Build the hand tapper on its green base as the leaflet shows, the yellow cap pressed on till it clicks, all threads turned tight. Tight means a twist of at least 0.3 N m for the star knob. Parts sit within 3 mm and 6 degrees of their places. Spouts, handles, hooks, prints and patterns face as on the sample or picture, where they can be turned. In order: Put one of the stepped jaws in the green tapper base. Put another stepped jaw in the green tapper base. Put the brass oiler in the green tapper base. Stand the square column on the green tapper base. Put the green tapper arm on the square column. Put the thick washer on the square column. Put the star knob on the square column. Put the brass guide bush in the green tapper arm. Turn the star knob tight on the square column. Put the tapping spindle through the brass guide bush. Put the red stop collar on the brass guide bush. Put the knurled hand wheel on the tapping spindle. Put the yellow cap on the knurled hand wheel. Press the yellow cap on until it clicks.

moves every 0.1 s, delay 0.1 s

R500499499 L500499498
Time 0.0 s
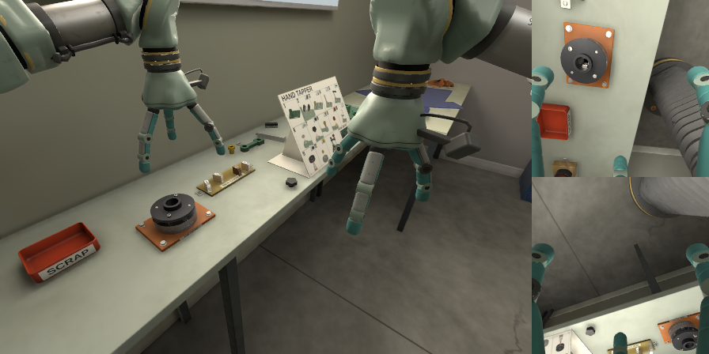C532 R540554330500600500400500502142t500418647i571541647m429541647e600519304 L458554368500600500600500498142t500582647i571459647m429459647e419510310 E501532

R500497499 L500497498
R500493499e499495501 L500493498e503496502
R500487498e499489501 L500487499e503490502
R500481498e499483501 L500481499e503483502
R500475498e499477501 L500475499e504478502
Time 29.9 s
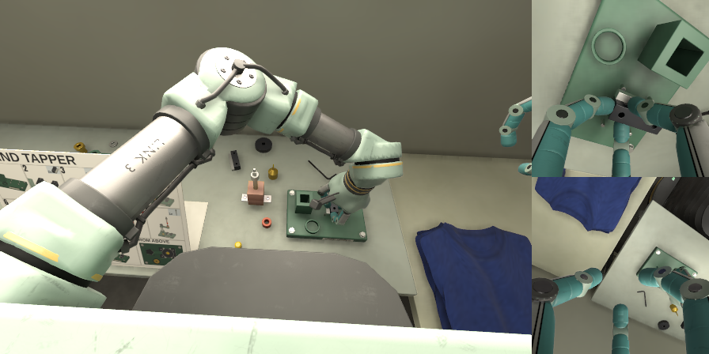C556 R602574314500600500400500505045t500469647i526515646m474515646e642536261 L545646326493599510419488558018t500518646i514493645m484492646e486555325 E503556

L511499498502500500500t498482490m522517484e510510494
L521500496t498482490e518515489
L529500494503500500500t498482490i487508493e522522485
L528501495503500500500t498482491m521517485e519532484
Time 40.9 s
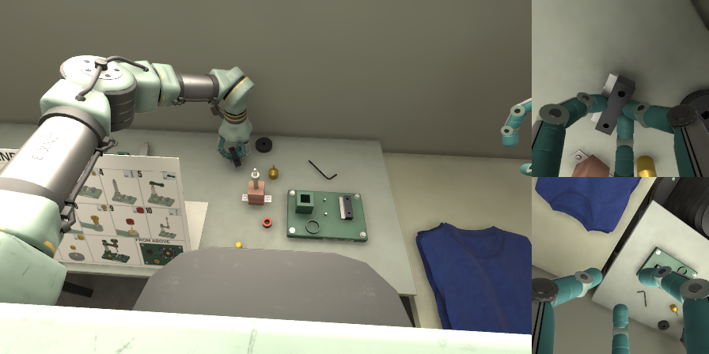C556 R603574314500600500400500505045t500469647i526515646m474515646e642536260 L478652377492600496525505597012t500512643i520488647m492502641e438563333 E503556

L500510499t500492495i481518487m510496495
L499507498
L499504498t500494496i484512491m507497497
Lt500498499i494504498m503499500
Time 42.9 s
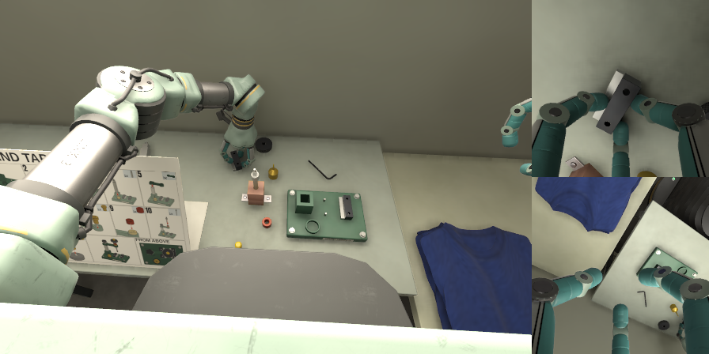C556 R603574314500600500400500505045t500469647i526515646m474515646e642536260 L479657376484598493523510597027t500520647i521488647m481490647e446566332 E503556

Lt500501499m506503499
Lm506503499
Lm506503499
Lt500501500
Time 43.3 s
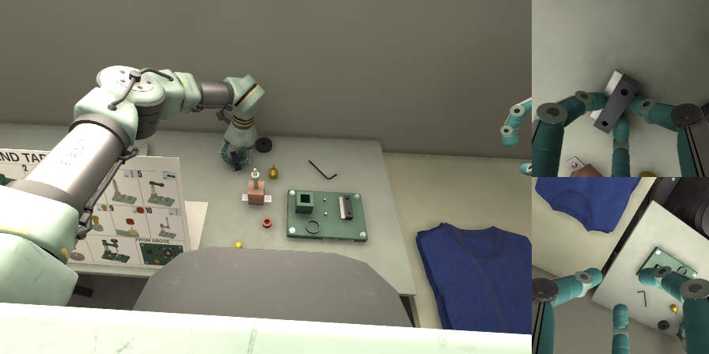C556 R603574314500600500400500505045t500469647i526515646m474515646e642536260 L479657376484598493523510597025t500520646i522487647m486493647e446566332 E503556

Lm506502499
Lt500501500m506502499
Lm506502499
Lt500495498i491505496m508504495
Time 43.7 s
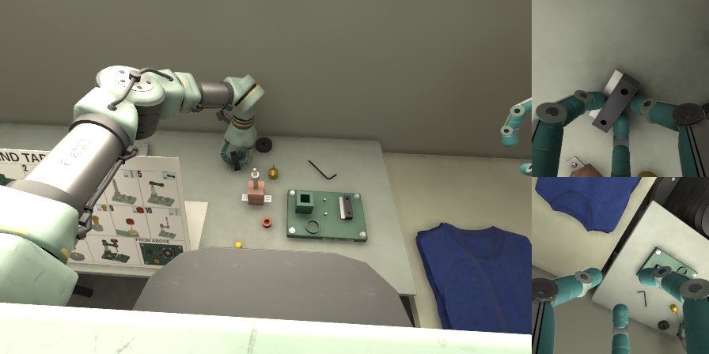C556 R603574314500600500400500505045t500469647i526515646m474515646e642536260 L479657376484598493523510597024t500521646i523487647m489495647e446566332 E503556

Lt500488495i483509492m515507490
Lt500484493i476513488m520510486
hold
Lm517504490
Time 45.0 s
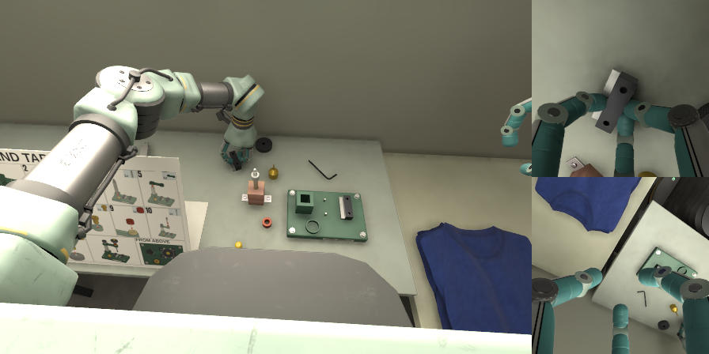C556 R603574314500600500400500505045t500469647i526515646m474515646e642536260 L479657376484598493523510597013t500512643i521488646m493503643e446566332 E503556

L502481497500504499500
L507471496499511498500
L513466495498518497500m517500491
L518465493497522497500
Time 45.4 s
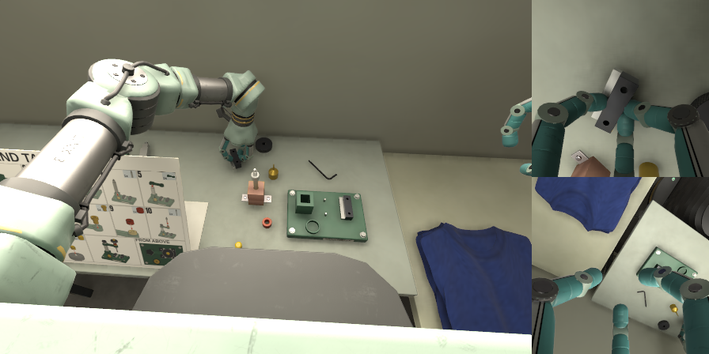C556 R603574314500600500400500505045t500469647i526515646m474515646e642536260 L480651375485599494529511595013t500513643i521489646m493503643e444560333 E503556

L521466493497524496500
L523467492497524496500
L523469492497524496500
L523469492497524497500
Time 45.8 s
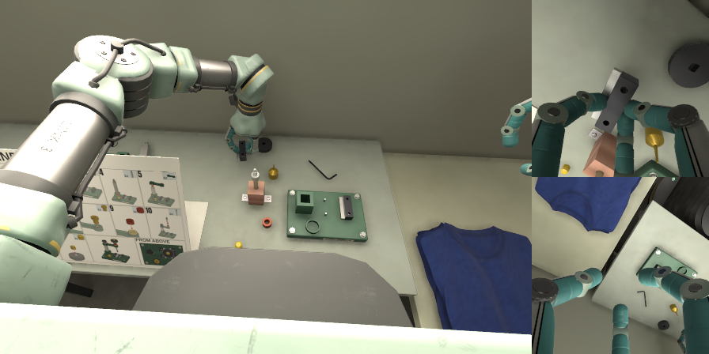C556 R603574314500600500400500505045t500469647i526515646m474515646e642536260 L487640373487599494554512583013t500512643i521489646m493503643e445553334 E503556

L523469492497524497500
L523469491497524496500
L523469491498524496500
L523469491498524496500i480515489m518499491
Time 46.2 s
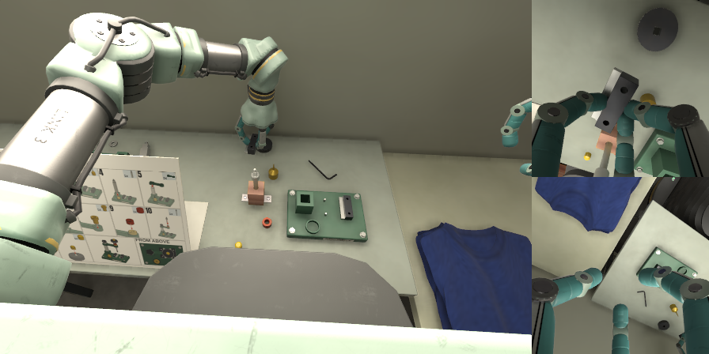C556 R603574314500600500400500505045t500469647i526515646m474515646e642536260 L496631371490599494576512564013t500512643i521489646m493503643e449546334 E503556

L524469492499523496500
L524469492499523496500
L523469492499524496500
L523469491499524497500
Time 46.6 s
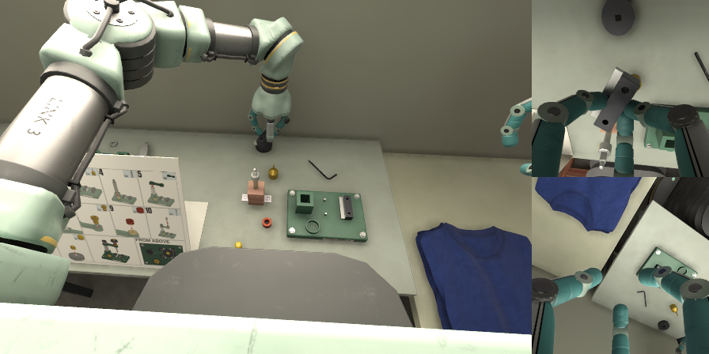C556 R602574314500600500400500505045t500469647i526515646m474515646e642536260 L504621368493600495591509541013t500512643i522490647m494502643e452540333 E503556

L523469491499524497500
L523469492499524497500
L523469492499524496500
L523469492499524496500
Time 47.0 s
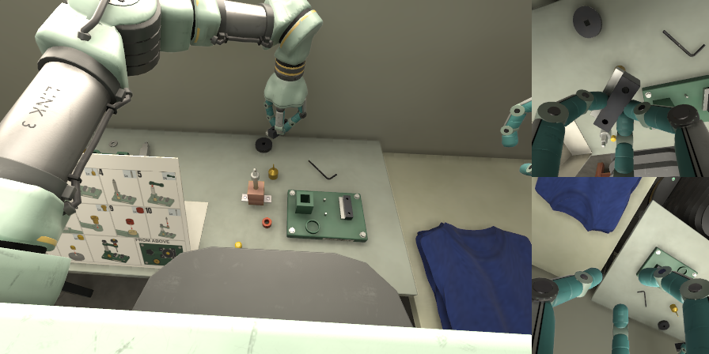C556 R602574314500600500400500505045t500469647i526515646m474515646e642536260 L512611366495600495599506514013t500512643i522490647m494502643e457534332 E503556

L523469491499524497500
L523469491500524497500
L523469492500524497500i478513488m517499491
L523469491500524496500
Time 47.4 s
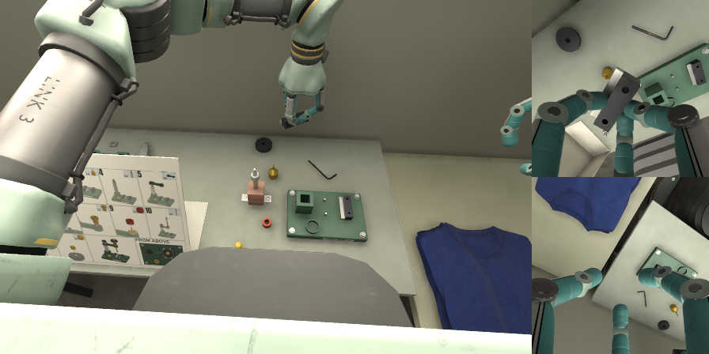C556 R602574314500600500400500505045t500469647i526515646m474515646e642536260 L521601364497600496599502486013t500512643i522490647m494502643e463529330 E503556

L523469492500524496500
L523469491501524497500
L524470490501524497500
L526472488501524497500
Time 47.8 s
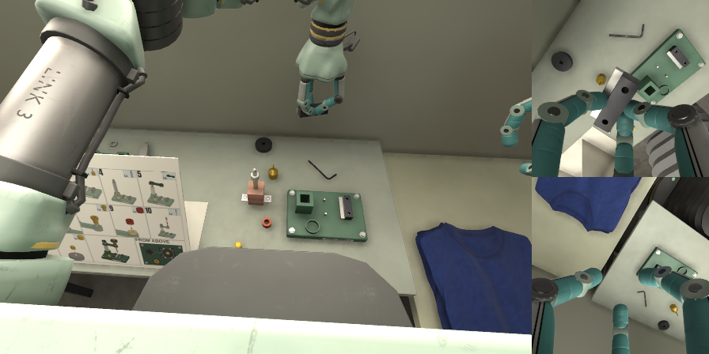C556 R602574314500600500400500505045t500469647i526515646m474515646e642536260 L529591362500600496591498459013t500512643i522489647m494502643e469524327 E503556

L526479486501524497500
L526489481501524497500
L522502479501524497500
L515515478501524496500m518498491
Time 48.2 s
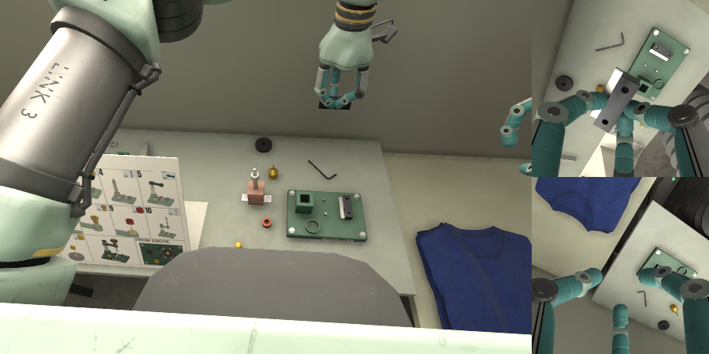C556 R602574314500600500400500505045t500469647i526515646m474515646e642536260 L538586357502600497576496435013t500512643i522489647m494502643e475522325 E503556

L508525480501524496500
L502531482502524496500
L499533483502524497500
L497534484502524497500
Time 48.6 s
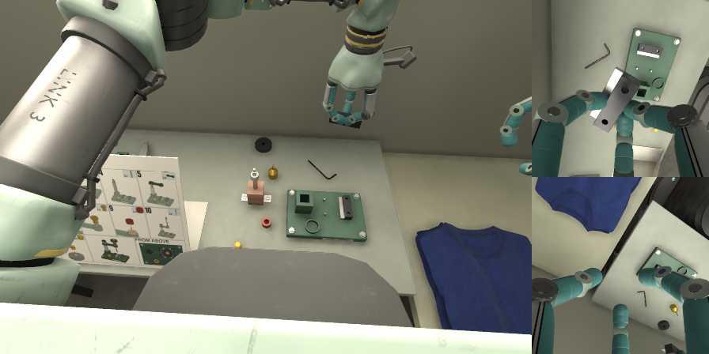C556 R602574314500600500400500505045t500469647i526515646m474515646e642536260 L542594351505600497555495417013t500512643i522489647m494502643e472526327 E503556

L496534484502524497500
L496535485502524497500
L496535485502524497500
L496535485502523497500
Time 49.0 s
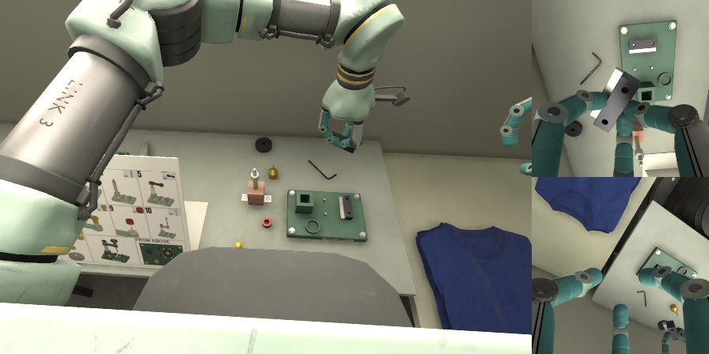C556 R602574314500600500400500505045t500469647i526515646m474515646e642536260 L541606346508600498530495405013t500512643i522489647m494502643e469533330 E503556

L496534485503524497500
L496534485503524497500
L496534486503524497500
L496534485503524497500
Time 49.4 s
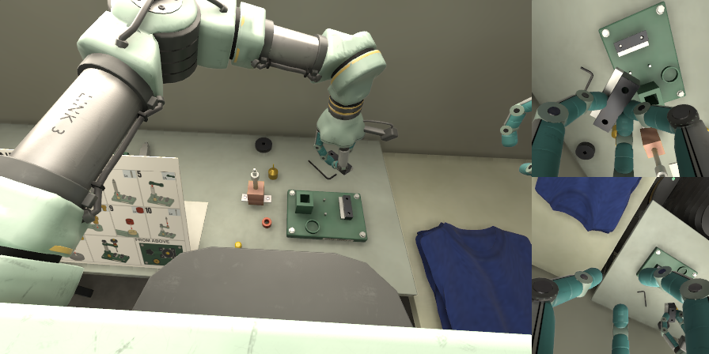C556 R602574314500600500400500505045t500469647i526515646m474515646e642536260 L540619342510599498502498400013t500512643i522489647m494502643e467540331 E503556

L497534485503524497500
L497534485504524497500
L497535486504523498500
L496534486504523497500
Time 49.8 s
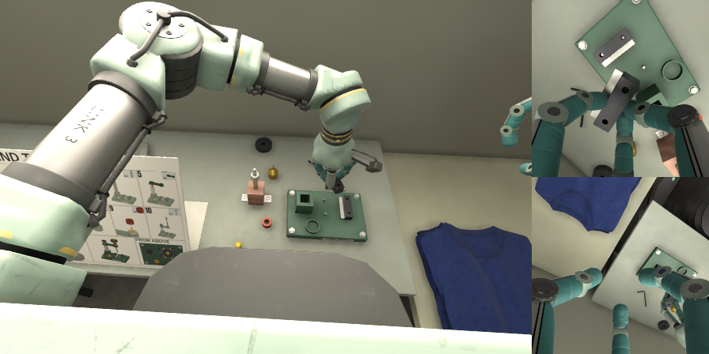C556 R602574314500600500400500505045t500469647i526515646m474515646e642536260 L540631337513599499474502403013t500512643i522489647m494502643e466548332 E503556

L497532487504524498500
L497528489504524497500
L498522492504522498500
L498515495503518498500i477512488m518497491
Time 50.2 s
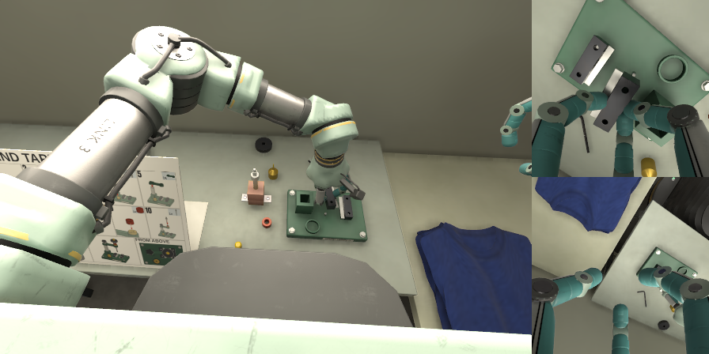C556 R602574314500600500400500505045t500469647i526515646m474515646e642536260 L539642334515599499449507414013t500512643i522489647m494502643e466554332 E503556

L498508497502512499500
hold
hold
hold
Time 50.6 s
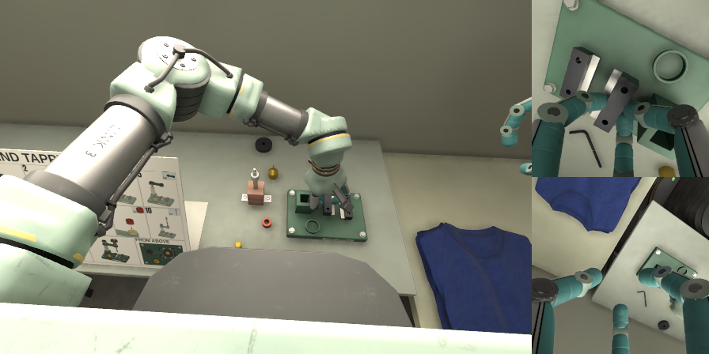C556 R602574314500600500400500505045t500469647i526515646m474515646e642536260 L539645333516599499438510422012t500512643i522489647m493502644e466555332 E503556

L498500500500497500500
L498502500500494500500
L498503500500494500500
L498504499t500493497i478513488
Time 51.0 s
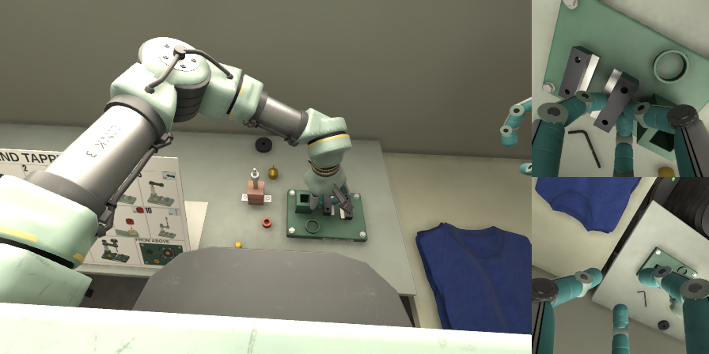C556 R602574314500600500400500505045t500469647i526515646m474515646e642536260 L539646333516599500441510420012t500512643i522489647m493502644e466556332 E503556

L498503499
L499503499
L499502499
L499503499
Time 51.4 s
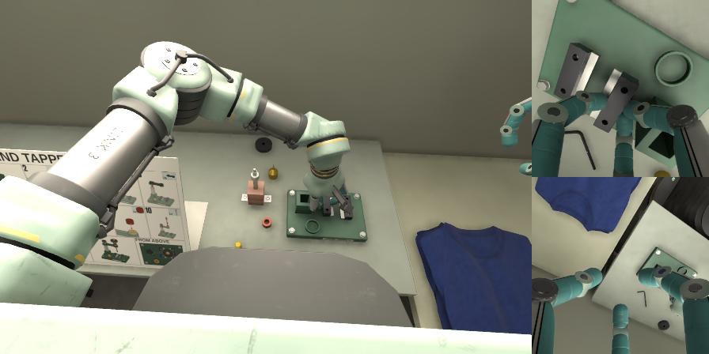C556 R602574314500600500400500505045t500469647i526515646m474515646e642536260 L539648333516599500442510419012t500512643i522488647m493502644e466557331 E503556

L498502499
hold
hold
L498498499
L498495499
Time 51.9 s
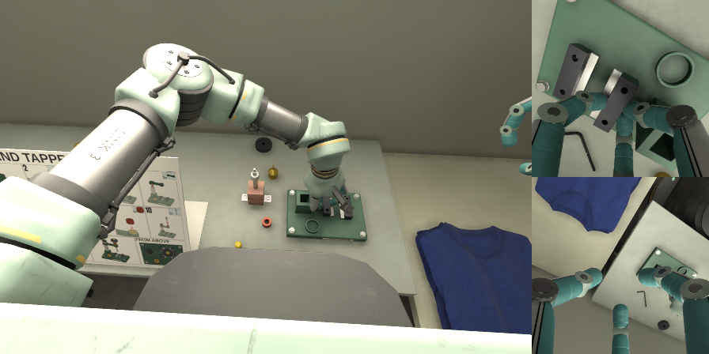C556 R602574314500600500400500505045t500469647i526515646m474515646e642536261 L539648334516599500442509419012t500511643i522488647m493502644e467557332 E503556

hold
L497496500
L498498499
L498500499
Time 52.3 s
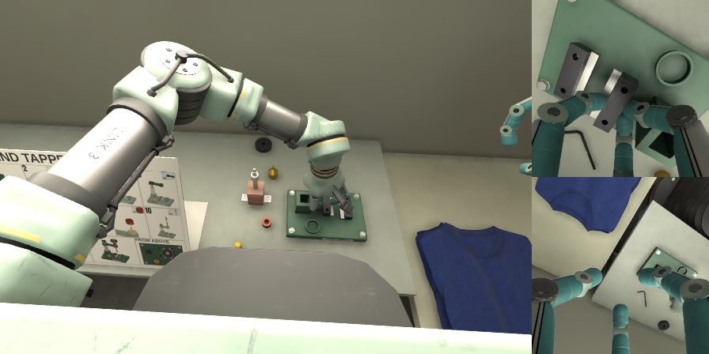C556 R602574314500600500400500505045t500469647i526515646m474515646e642536260 L539648333516599500442509419012t500512643i522488647m493501644e466557331 E503556

L498502499
L498504499
Lt500494497m519497490
hold
